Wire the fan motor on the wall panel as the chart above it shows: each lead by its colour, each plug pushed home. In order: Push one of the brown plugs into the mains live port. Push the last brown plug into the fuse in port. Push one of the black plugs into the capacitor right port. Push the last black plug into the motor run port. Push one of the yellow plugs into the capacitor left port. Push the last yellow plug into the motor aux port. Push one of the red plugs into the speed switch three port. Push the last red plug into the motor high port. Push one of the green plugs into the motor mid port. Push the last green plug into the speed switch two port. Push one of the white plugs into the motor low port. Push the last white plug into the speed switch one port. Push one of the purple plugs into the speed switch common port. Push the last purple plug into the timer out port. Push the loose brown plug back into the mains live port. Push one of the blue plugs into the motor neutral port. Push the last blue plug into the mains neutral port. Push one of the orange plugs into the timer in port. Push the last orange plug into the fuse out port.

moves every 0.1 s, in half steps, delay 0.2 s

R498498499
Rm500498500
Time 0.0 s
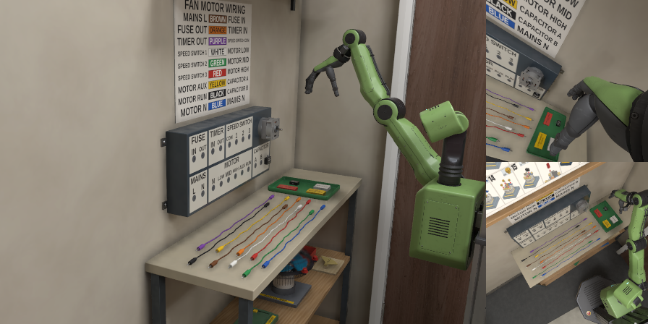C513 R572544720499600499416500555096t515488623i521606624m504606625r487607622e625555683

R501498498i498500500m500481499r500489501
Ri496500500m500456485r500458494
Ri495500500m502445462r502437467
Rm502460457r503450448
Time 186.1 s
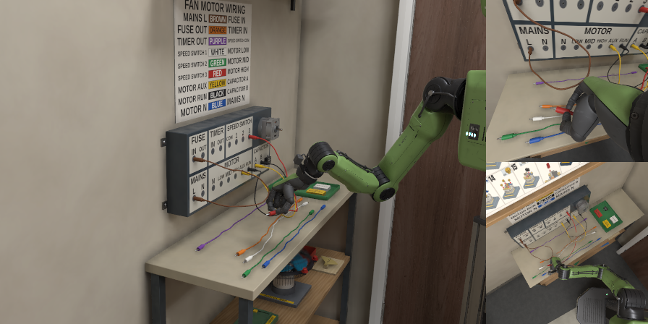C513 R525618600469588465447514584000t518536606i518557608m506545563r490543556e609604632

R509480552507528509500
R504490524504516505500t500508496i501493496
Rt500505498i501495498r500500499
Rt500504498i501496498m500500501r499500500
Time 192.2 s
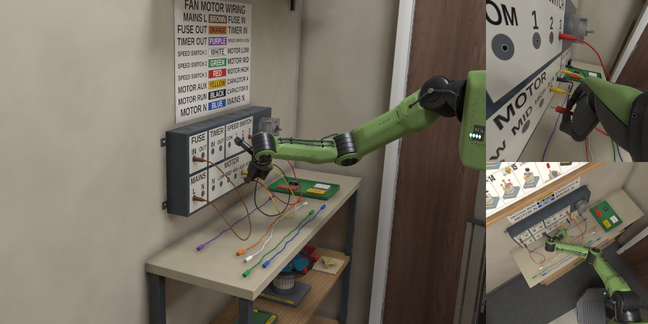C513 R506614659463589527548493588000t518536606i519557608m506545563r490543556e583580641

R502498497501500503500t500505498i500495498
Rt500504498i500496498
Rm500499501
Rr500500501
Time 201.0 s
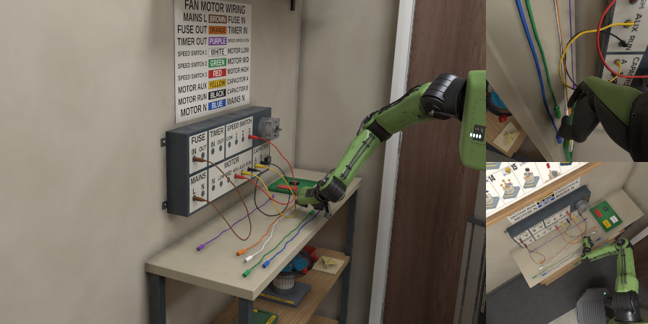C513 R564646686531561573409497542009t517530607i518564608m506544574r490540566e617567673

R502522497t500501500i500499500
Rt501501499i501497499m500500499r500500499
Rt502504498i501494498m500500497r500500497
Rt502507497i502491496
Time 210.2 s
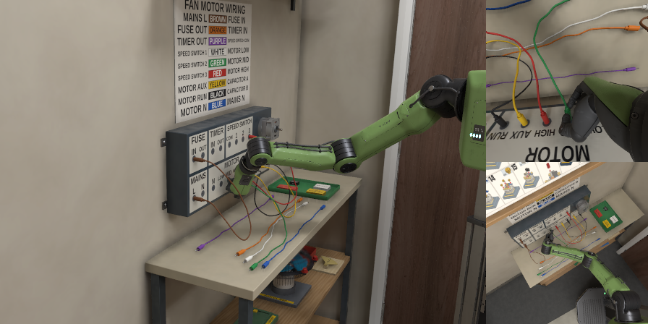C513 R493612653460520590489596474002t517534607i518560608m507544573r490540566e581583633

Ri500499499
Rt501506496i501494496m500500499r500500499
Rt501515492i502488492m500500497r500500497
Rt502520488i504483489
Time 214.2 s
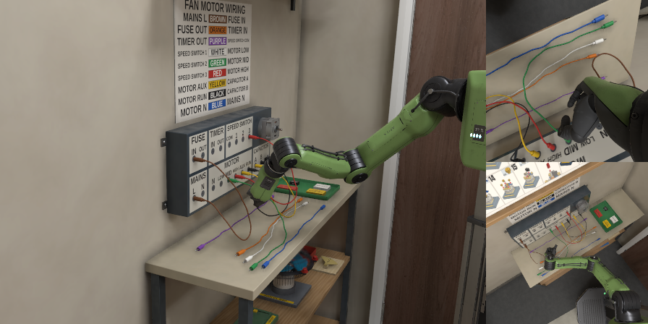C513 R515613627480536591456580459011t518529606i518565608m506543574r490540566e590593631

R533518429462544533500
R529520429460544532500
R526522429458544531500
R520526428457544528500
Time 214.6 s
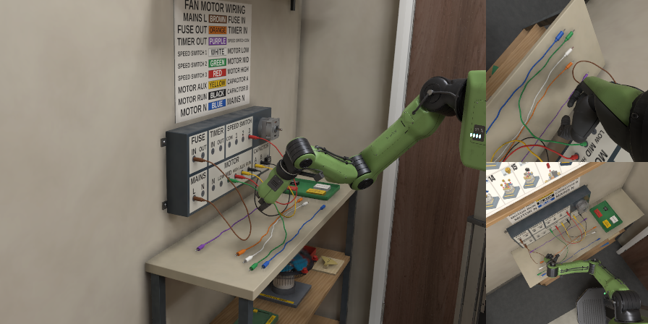C513 R522615616495556583429556458011t518529606i518565608m506543574r490540566e592596630

R514532427456542527500
R508536428454542526500
R506536429453542523500
R503536429452542522500
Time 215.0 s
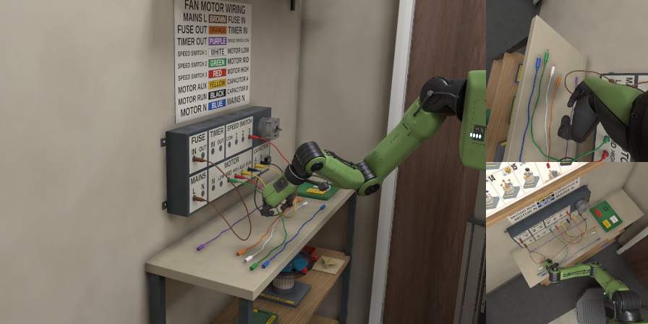C513 R526622602505582556407524473011t518529606i518565608m506543574r490540566e598601626

R500538430450542521500
R498538433451542520500
R497536435449540518500
R492536439449540518500
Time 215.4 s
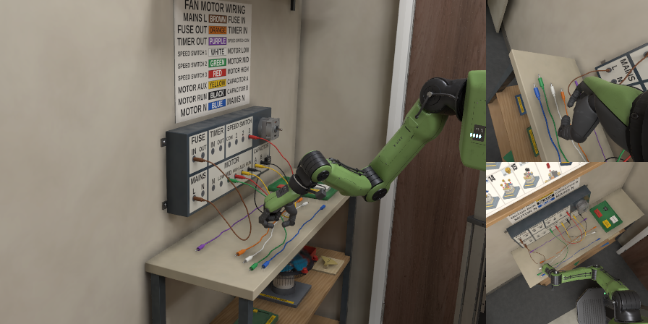C513 R526629590504596526400505495011t518529606i518565608m506543574r490540566e601603624

R487536443448540517500
R476532451448540517500
R466532459449540516500
R453530469450540514500
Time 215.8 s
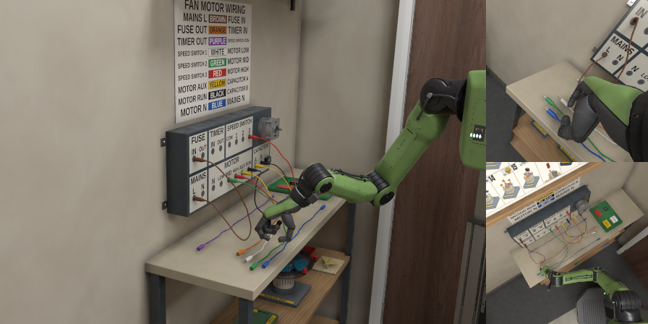C513 R521636578491598484404496529011t518529606i518566608m506543574r490540566e607607623

R447532480452538513500
R461540488470526508500
R482546491487512502500
R498532492496504500500
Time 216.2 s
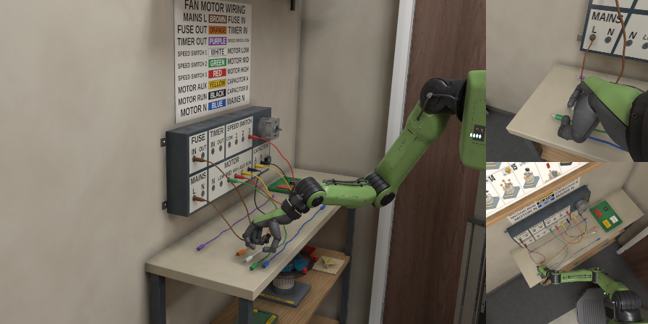C513 R510642575477588458415502552011t518529606i518566608m506543574r490540566e606607621

R505514491500502500500
R505506491
hold
R504508489t500503500i500496500
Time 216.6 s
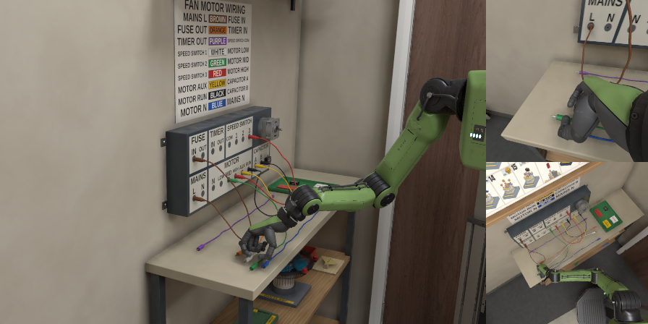C513 R509645575476587457416504553011t518529606i518566608m506543574r490540566e606607620

R503522488500500500500t500502499i500498499m500500499r500500499
R503538488t500503500i500497500m501500500r500501500
R504542489499500497500t500502499i500498499r500500499
R505538487t500501501i500499501m500500501r500500501
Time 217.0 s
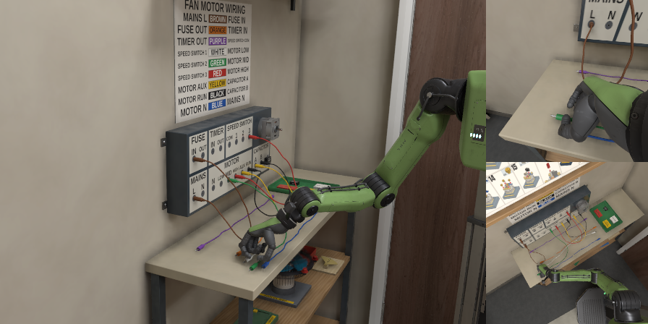C513 R509649575477587456415504553007t518531606i518563607m506543574r490540566e606607620

R506528490t500501499i500498499m499500500r500500499
Rt501504498i501496498m500500497r500500497
Rt500507497i501493497
Ri501494498m500500497r500500497
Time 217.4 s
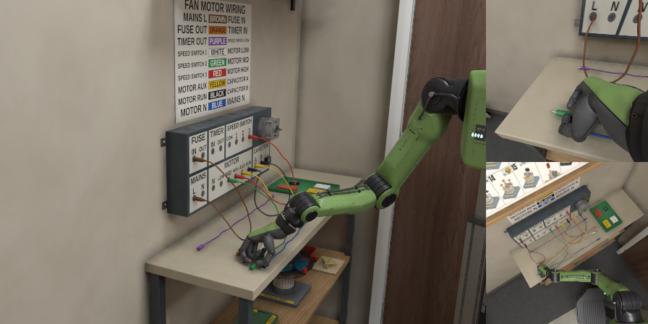C513 R508651575477587456415504553004t518533605i518561607m506543574r490540565e606607619

Rt500505499i501495499m500500497r500500497
R509522485t500506498m500500497
R509502485t500507497i500495499m501500497r500500497
R508480484500504500500t501508496m501500497r500501497
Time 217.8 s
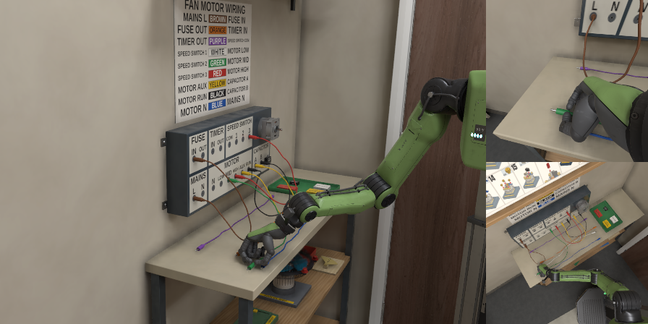C513 R508651575477587456415504553000t518535605i519557605m506543569r490540561e606607619

R512468477492514498500t501508496i500495500m500500497
R520468470484526492500t500504499i500496500m500500497r500501498
R520478467473540486500t499498503i499501503m499501508r500499509
R513486471468552483500t499501503i500498503r500499509
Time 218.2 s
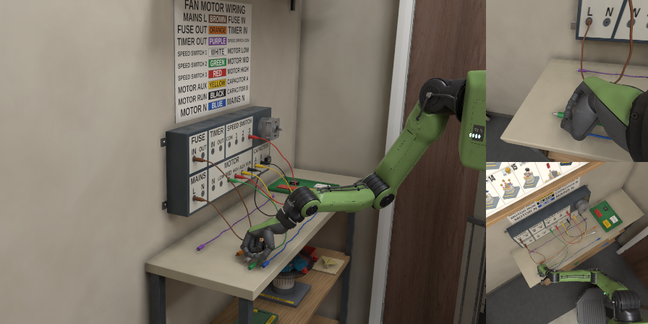C513 R509646574476586454419509558000t518541603i519553605m507543565r490541557e606607619

R509492477475544487500t499502502i500498502
R506498483490522494500t500500501i500499500
R505502487498506499500t501503498i501497498m500500499r500500499
Rm500500497r500500497
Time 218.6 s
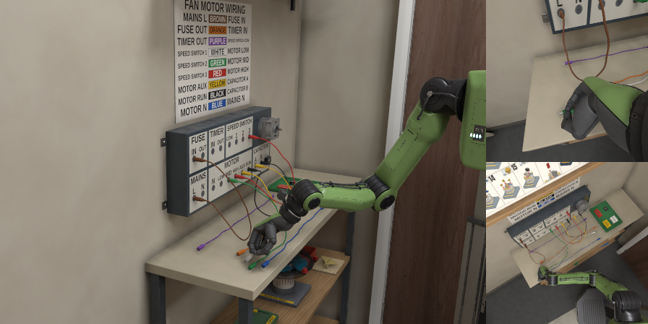C513 R511641571469579447442529576000t517541607i519553609m506544573r490540566e604607615

Rt500504498i500496498
Rt500502499i500497499m500500498r500500497
R512500488503490507500t500500499i500500499r500500499
R521494492508480514500t500494502i499507500m500500502r500500502
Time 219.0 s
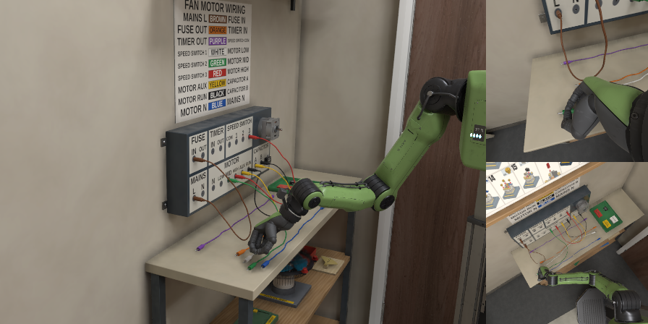C513 R511641571468578447443529577000t517541606i519552608m506544571r490540563e604607615

R527494502512472519500t500489501i498512500m500500503r500500504
R526498511515470521500t500489501i498512500m500500503
R519502507512478514500m500500502
Rt500497499
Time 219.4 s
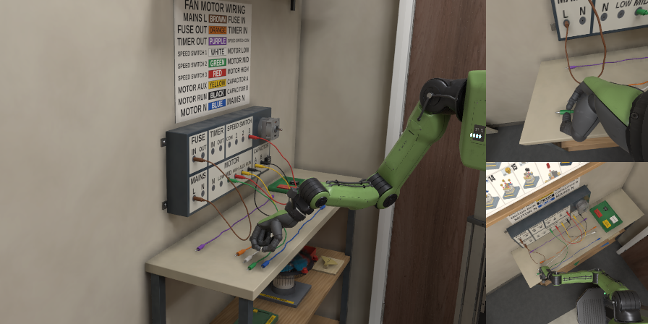C513 R514639574469579447429518568004t517533607i518561608m506543573r490540565e608608621

hold
hold
hold
hold
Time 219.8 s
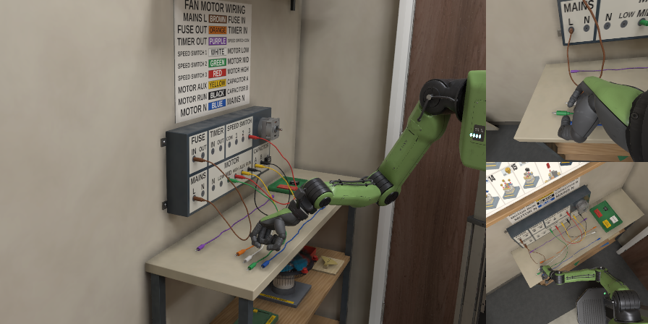C513 R515639575469579448424512563011t517529606i517566608m506543574r490540566e611607626

R507508488
R508510486
R509510485
R509510485500500500500
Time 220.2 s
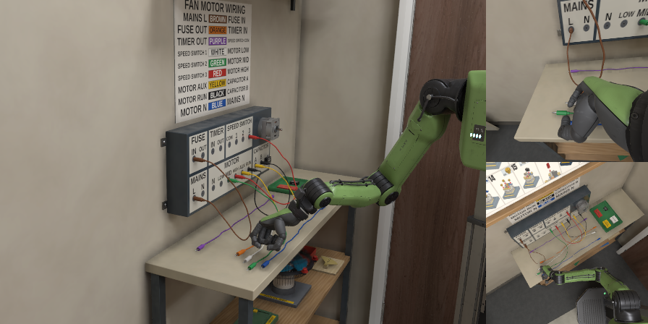C513 R515639575469579448424512563011t517528606i517566608m506543574r490540566e611607626

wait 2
R505506487
hold
B500500504
B500500518
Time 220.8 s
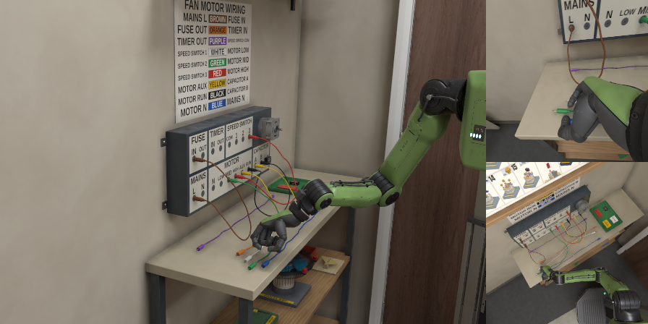C513 R516639574470579447424513563011t517528606i517566608m506543574r490540566e611607626

R505506487 B500500535
R505506484 B500500546
B500500544
B500500531
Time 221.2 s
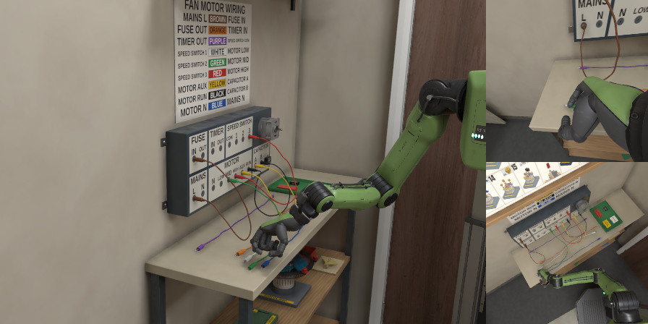C513 R516639563473579445419513558011t517528606i517566608m506543574r490540566e609607622

hold
R509506493
hold
hold
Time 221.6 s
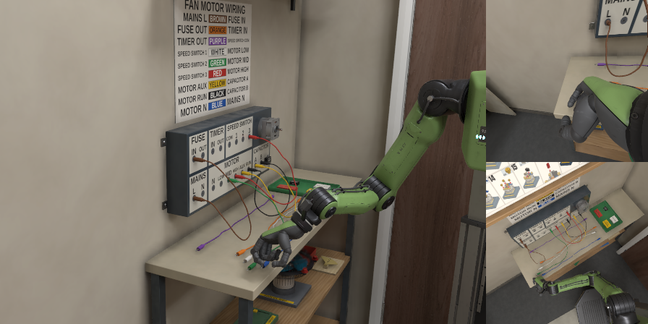C513 R517639551477579444415513552011t517528606i517566608m506543574r490540566e604607615

hold
R499508518508502502500
R485508552515502507500
R471510583520502510500
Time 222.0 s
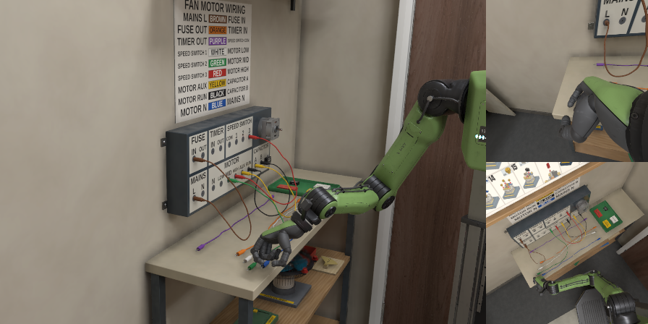C513 R517639552477580444415512552011t517528606i517566608m506543574r490540566e604607616

R465516593523502509500
R473530568519502504500
R488542532510502499500
R498532508
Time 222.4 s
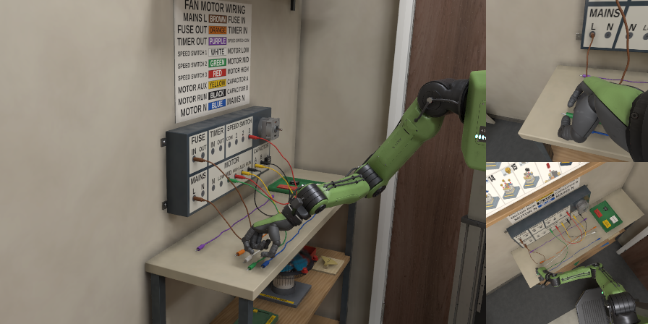C513 R510642572472586457416500554011t517528606i517566608m506543574r490540566e601601627

hold
hold
hold
hold
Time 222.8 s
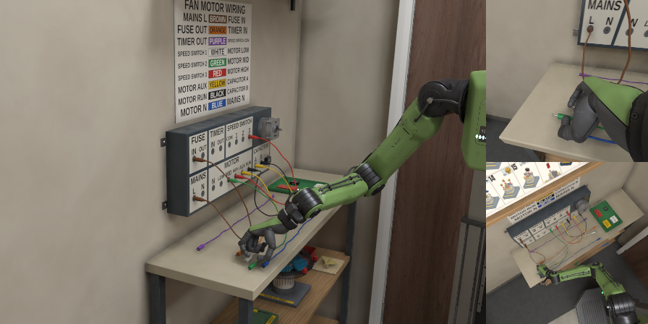C513 R508646575473587459416500554011t517528606i517566608m506543574r490540566e600600628

hold
hold
R505506491
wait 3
R505524491498504499500t500501500i500499500
R507538492498506496500t500504499i500496499m500500499r500500499
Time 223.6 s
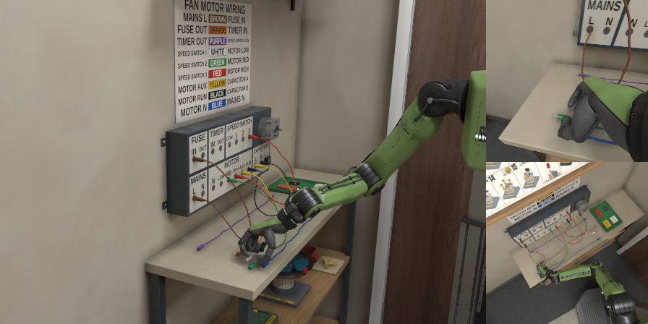C513 R508646575473587459416499554011t517528606i517566608m506543574r490540566e600600628

R507542492498504496500t500501500i500499500m500500501r499500500
R507538492499500497500t500503499i500497499m500500499r500500499
R507528492t500501501i500499501m500500501r500500501
Rt500501500i500498500m500501500r500501500
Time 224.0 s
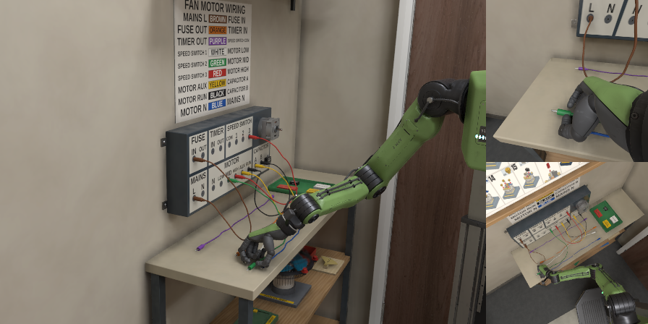C513 R508651575474587457417503556008t517531606i518564607m506543574r490540565e601602626

R507526492t501503499i501495499m500500498r500501498
Rt501507497i501492497m500500497r500500497
Rt501507497i501492497m500500497r500500497
Ri501493498m500500497r500500497
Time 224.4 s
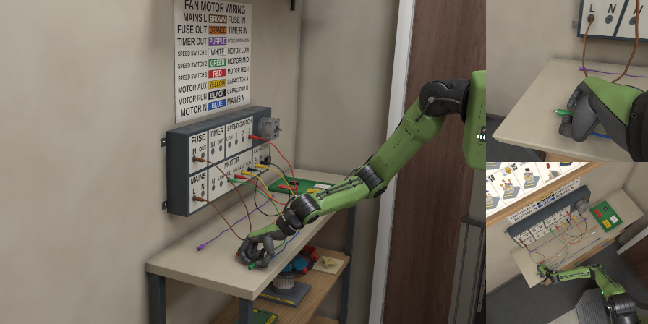C513 R508651575474587458417502556004t518533605i518561607m506543572r490540564e601602626

Rt500505498m500500497r500500497
R511522490m501500497r500501497
R511504490500502500500t500507497i500494498m501500497r500501497
R509484489500504500500i501494498m500500497r500501497
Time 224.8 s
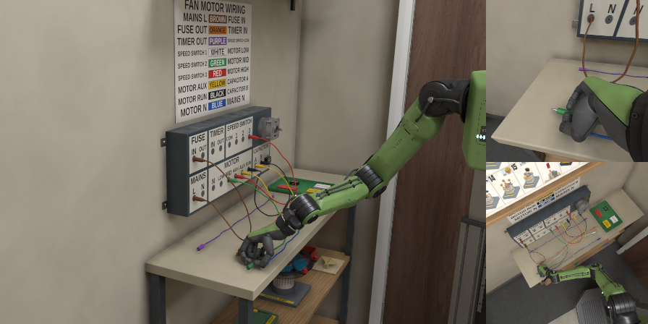C513 R507651575474587458417502556000t518535605i519558606m506543569r490540560e600602626

R512472484501510498500t500508496i501493497m500500497r500501498
R518472478501518491500t501506497i501495498
R517484464495534481500t500503498i500497499m500501498r500501499
R510492452489548475500r500501500
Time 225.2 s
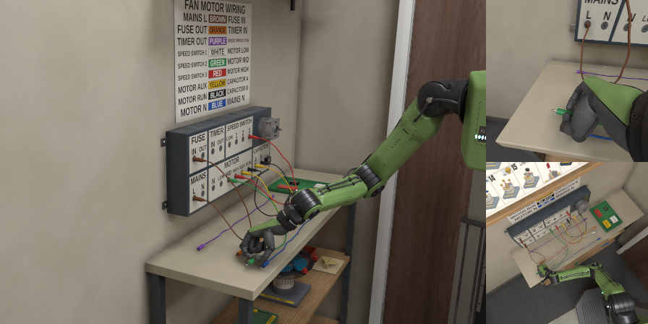C513 R508646575473588460420503560000t518536606i518558607m506543565r490542557e600601627

R509488459483556478500t501504498
R512472477482558487500t501505498i501496498m500501500
R520442502488554497500t501506497i501495497r500500499
R522416518494544506500t500507497i501494497
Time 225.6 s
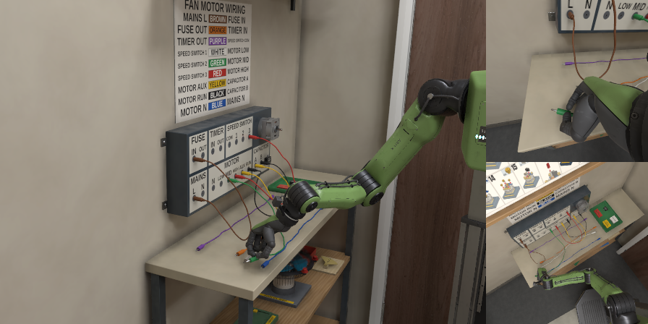C513 R510641569471587460452523585000t518536606i518558607m506545563r490543557e595603613

R514416523501530510500t500508496i501493496
R505436519505518508500t501508496m500500499
R501468505504510505500t501509495i501492496
R500492493
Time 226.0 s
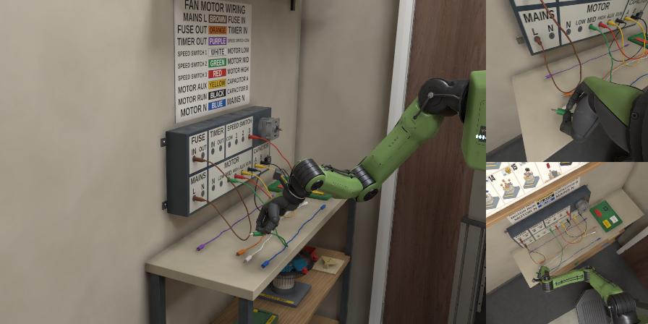C513 R513623576458585467473523594001t517536606i518558607m506545563r490543556e591600617

Rt501506497i501495498
R503504488t501504498i501497498
Rm500500501r500500501
hold
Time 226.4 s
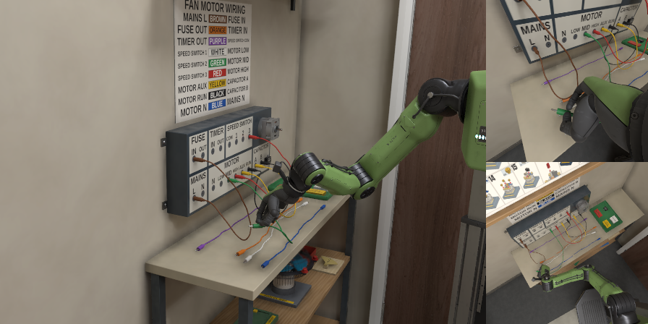C513 R512622577457584468475523594001t518536606i518558608m506545562r490543556e590599617

hold
hold
hold
hold
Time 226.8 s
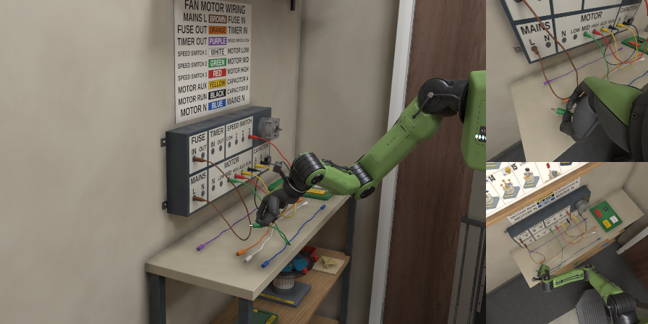C513 R512622577457584468474522594001t518536606i519558607m506545563r490543556e590599617

hold
R506498490508484502500
R510494487516466505500
R507510465518450501500
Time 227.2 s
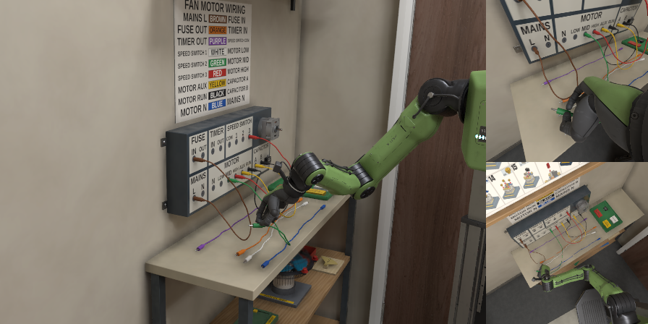C513 R512622577457585468473522594001t518536606i519558607m506545563r490543556e590599617

R505532438519440495500
R508540425518444490500
R509534431514458488500i500496499
R508520451510478492500
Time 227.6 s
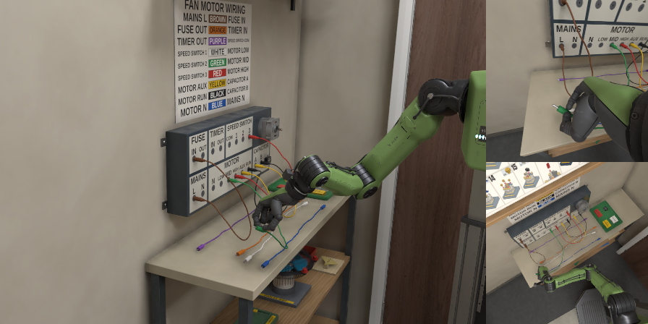C513 R514624571471589466440511579001t518536606i519558607m506545563r490543556e592600619

R507510474504492498500
Rm500500501
hold
R505504484500502500500
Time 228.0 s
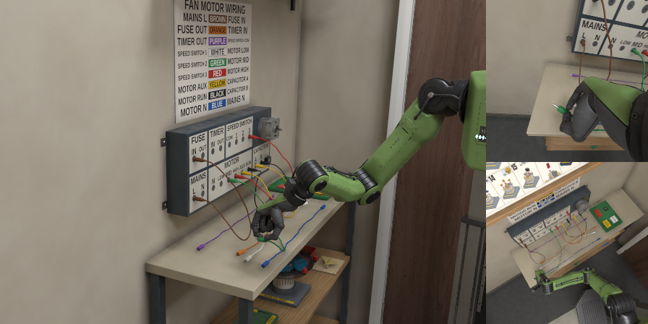C513 R515627565481592467429511569001t518536606i518558608m506545564r490543556e593602613

R505510484
R504522486e500518496
R505540487e499536497
R504552486e500546496
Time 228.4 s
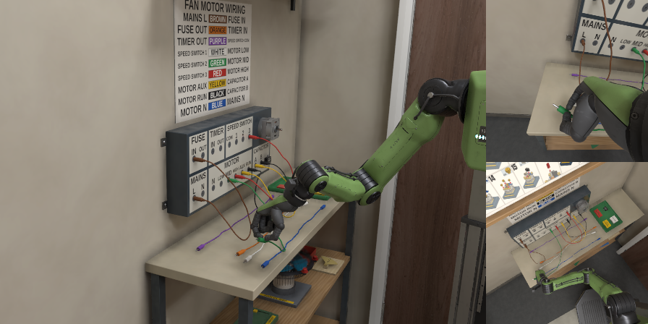C513 R515629565481592467429511570001t518536606i518558608m506545564r490543556e593603613

R502556485e502546497
R504554486e502546497
R505542487e498544496
R505526487e498530496
